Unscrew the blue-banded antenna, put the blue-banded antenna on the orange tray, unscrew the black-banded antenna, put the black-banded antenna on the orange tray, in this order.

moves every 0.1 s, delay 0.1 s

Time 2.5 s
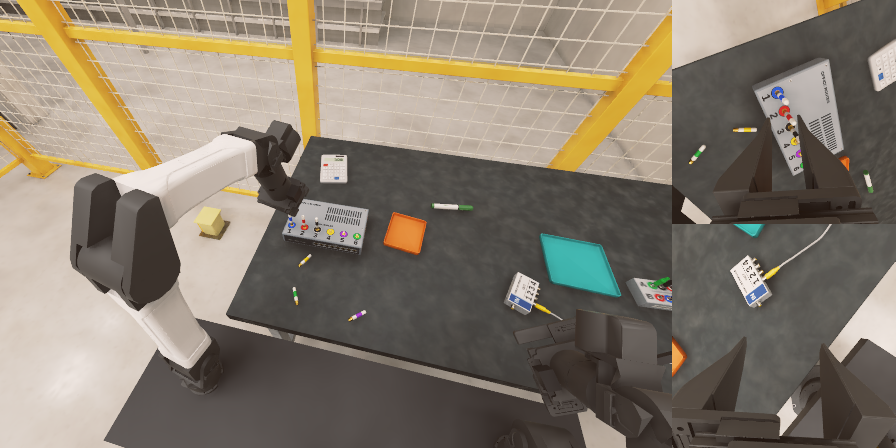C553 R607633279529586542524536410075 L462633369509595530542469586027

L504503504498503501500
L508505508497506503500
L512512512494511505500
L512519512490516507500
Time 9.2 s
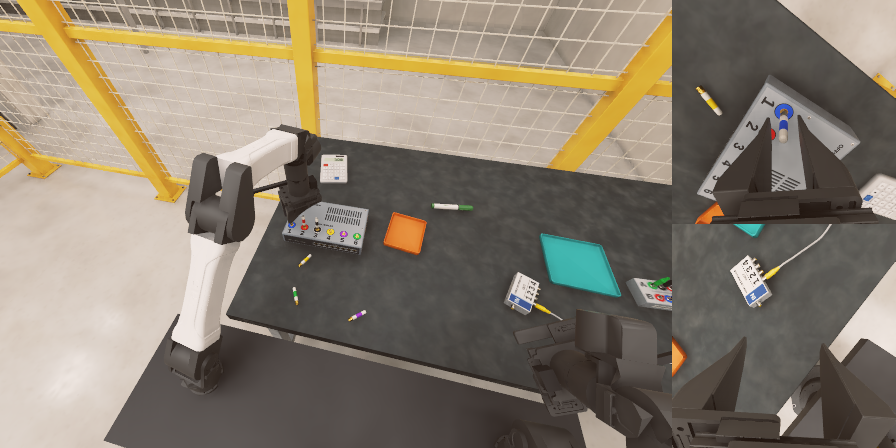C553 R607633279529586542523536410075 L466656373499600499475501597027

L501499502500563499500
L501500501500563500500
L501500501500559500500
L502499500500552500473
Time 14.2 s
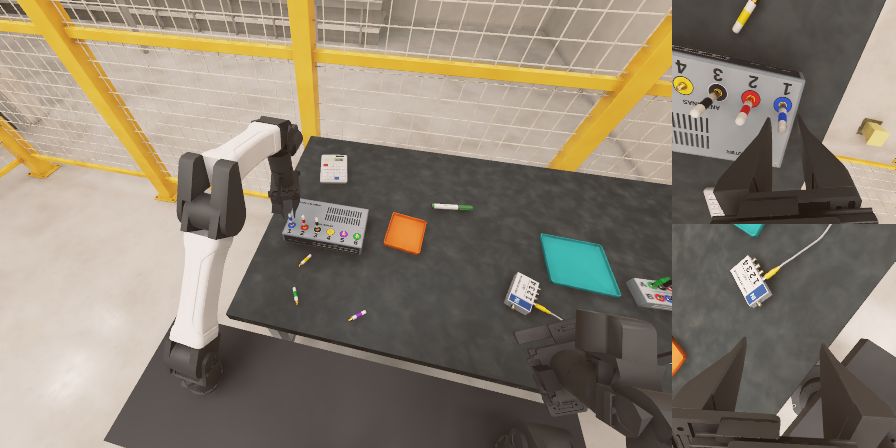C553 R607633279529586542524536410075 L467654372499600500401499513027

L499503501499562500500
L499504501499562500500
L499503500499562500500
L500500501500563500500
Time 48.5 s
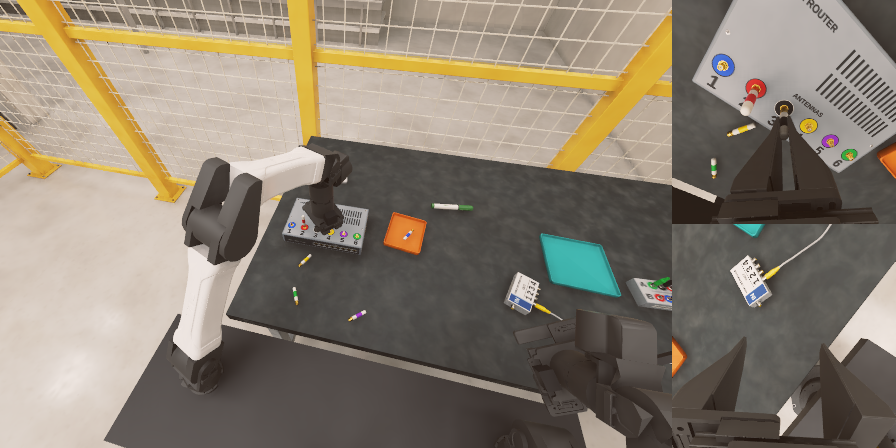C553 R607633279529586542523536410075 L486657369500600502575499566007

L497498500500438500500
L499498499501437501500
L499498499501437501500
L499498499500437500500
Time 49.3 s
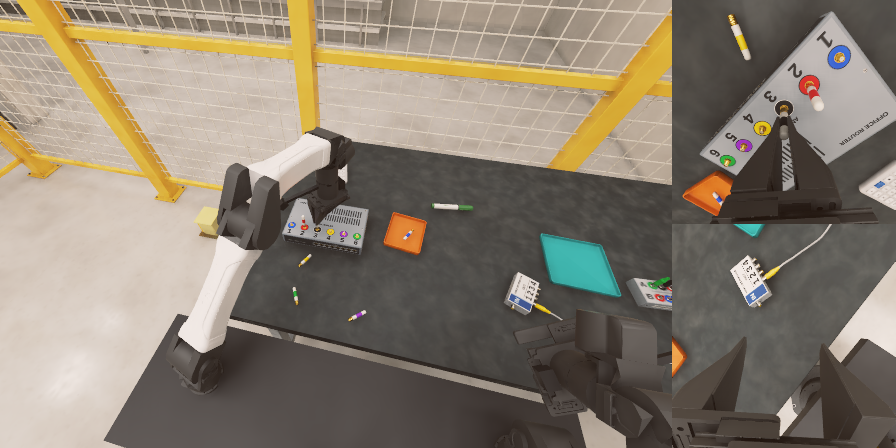C553 R607633279529586542524536410075 L486657368500600500424500565007

L501497499500437500500
L502497499500438500500
L502498499500437500500
L502497499500438499500
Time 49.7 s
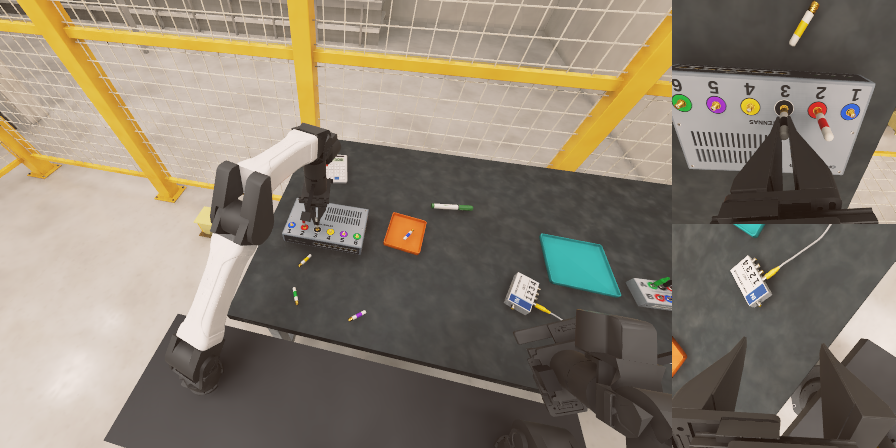C553 R607633279529586542524536410075 L486657369499600500400499495007

L502496499500437499500
L502494500500437499500
L502492500500437499500
L502491500501439499500
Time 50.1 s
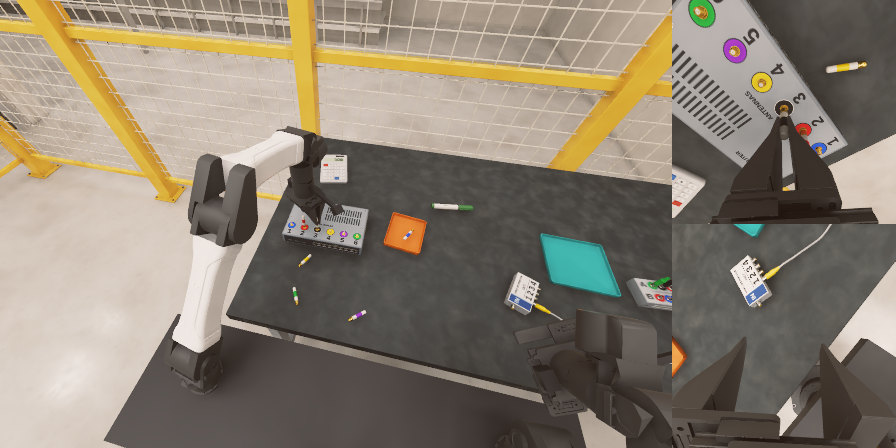C553 R607633279529586542524536410075 L487657369498600500439499421007

L502489501501444499500
L500488501501456498500
L500488501501477498500
hold
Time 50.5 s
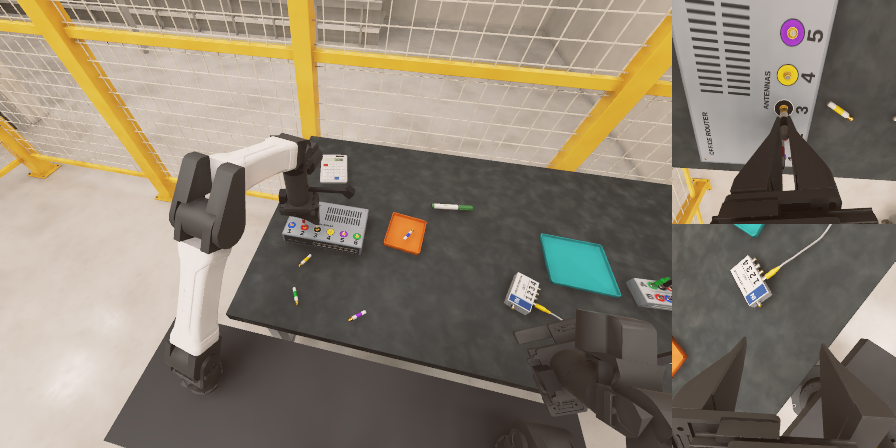C553 R607633279529586542524536410075 L487657369499600499502499400007

hold
L501487501502499499520
hold
hold
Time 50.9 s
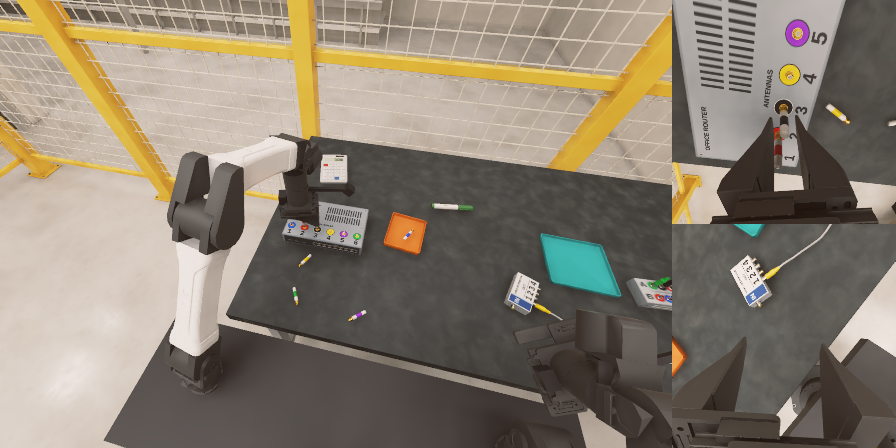C553 R607633279529586542523536410075 L487656369498600499505499400027

hold
L501493500501504499500
L501494500501524499500
L502495499501546499500
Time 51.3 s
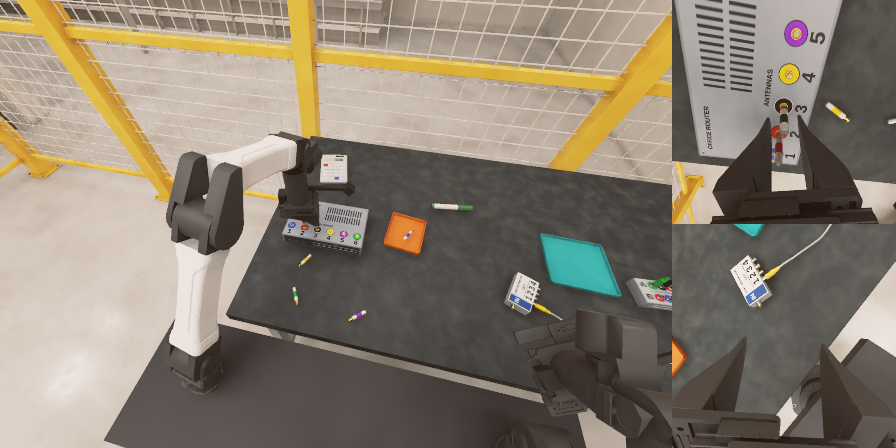C553 R607633279529586542524536410075 L487655369499600499500499400027

L501499499500559499500
L499503498499562500500
L497504499499563501500
L495503500499562501500
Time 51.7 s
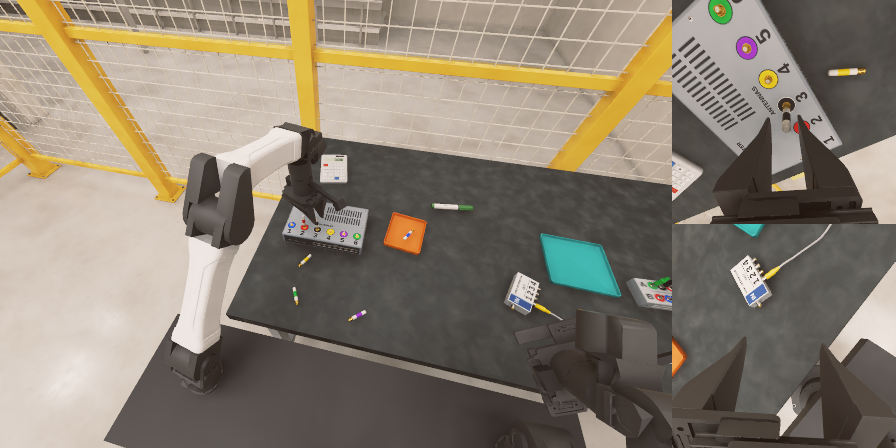C553 R607633279529586542524536410075 L487654368500600501422500438027

L498502499499563500500
L499502499499563500500
L500503500500563500500
L500503500500563500500
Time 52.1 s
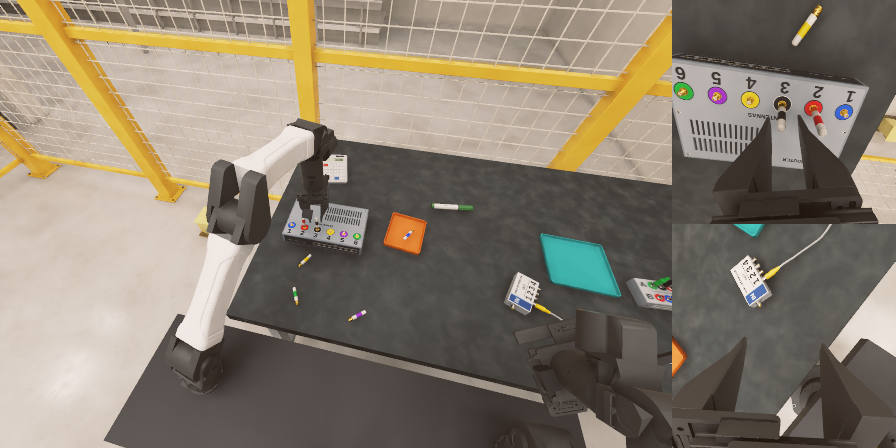C553 R607633279529586542524536410075 L486654368500600500402500520027

L499503500499562500500
L499503501499562500500
L499504501500563500500
L499504500500562501500
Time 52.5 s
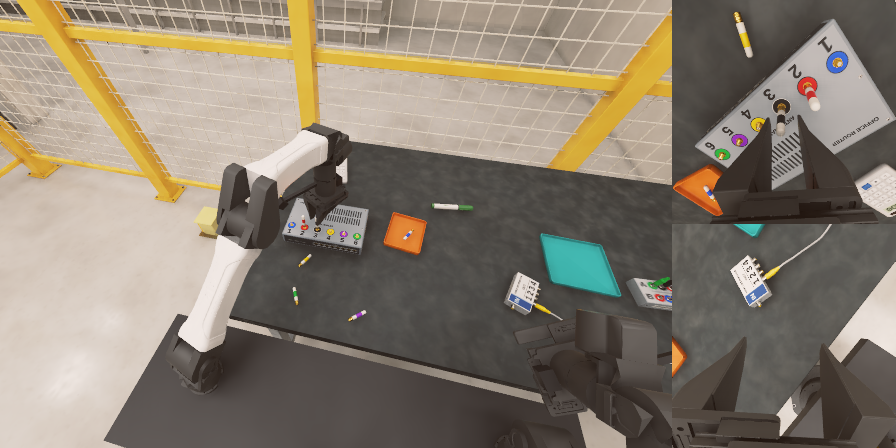C553 R607633279529586542523536410075 L486656369500600500452500587027

L500501500500562500500
L501498502500562499500
L501497502500563499500
L501498502500562500500
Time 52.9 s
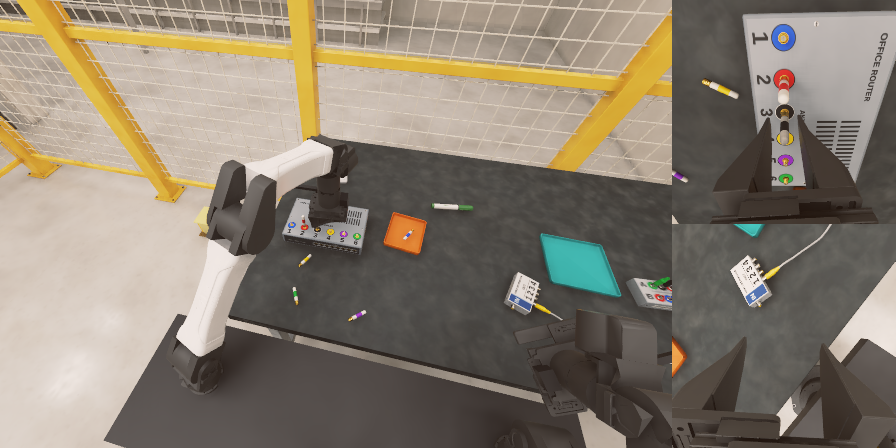C553 R607633279529586542524536410075 L485657369500600499524501597027

L502499500500559500500
L502500500500552500473
L502499499500533499500
L502498499500514499500
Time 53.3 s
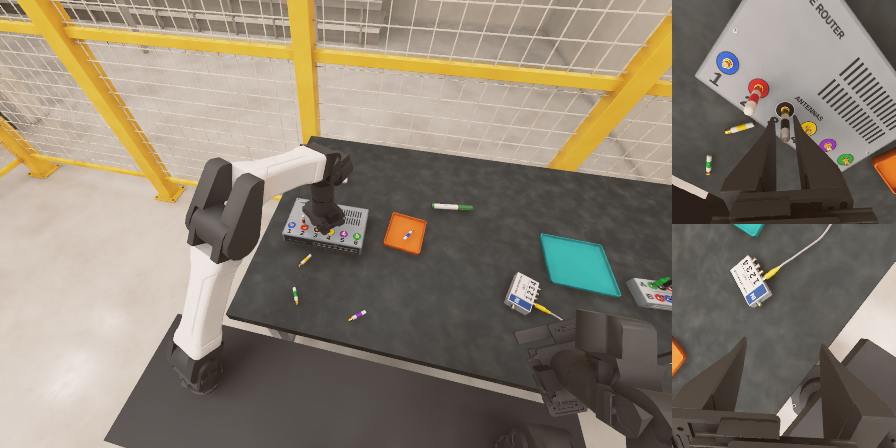C553 R607633279529586542524536410075 L486657370499600500584501554009

hold
L500498500501496500500
L499499500501476500500
L498500500501454500500
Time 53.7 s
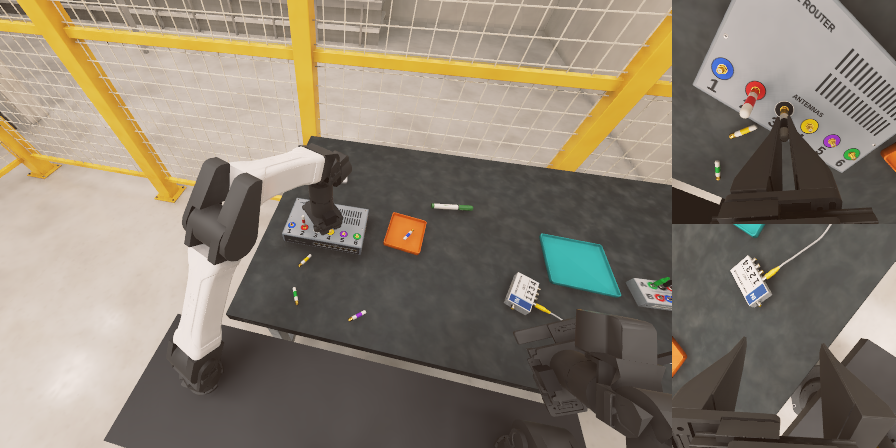C553 R607633279529586542524536410075 L486657369499600500585501553008

L498500500500440500500
L498500500500436500500
L501500499500437500500
L501500499501437500500
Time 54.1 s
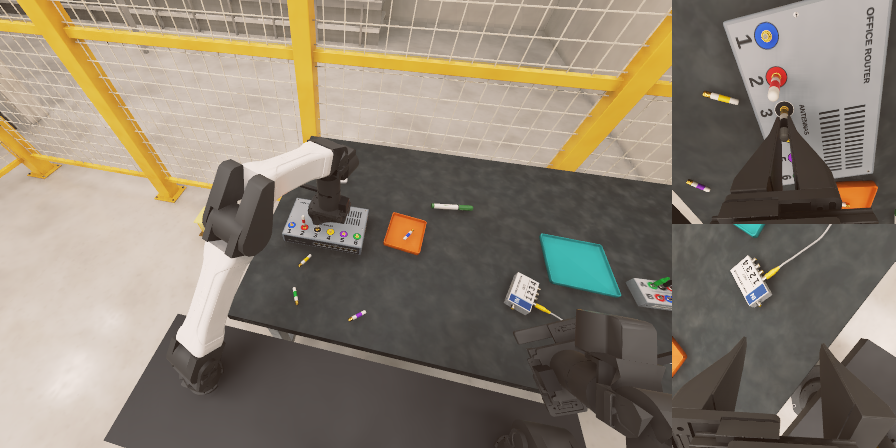C553 R607633279529586542523536410075 L486657369500600500511501599008

L501500499501438500500
L502500499500438500500
L502500500500437500500
L502500500500437500500
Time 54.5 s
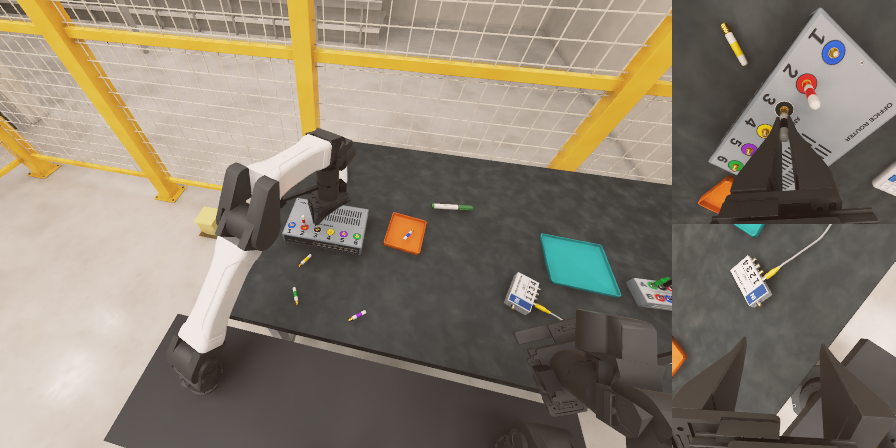C553 R607633279529586542524536410075 L486657369499600500440500580008

L503500500501438500500
L503500501501438500500
L502500500500438499500
L502500500500437499500
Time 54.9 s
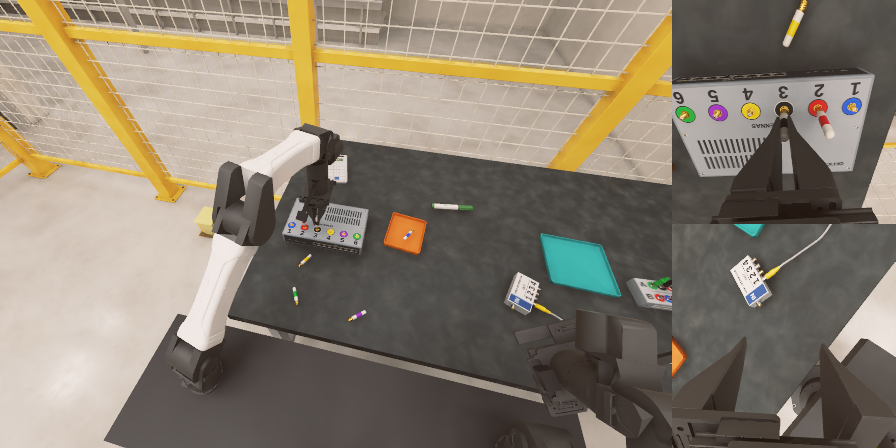C553 R607633279529586542524536410075 L486657368499600500400499506008

L502499500500437500500
L502497501500437500500
L501495501501437499500
L501494501501437499500
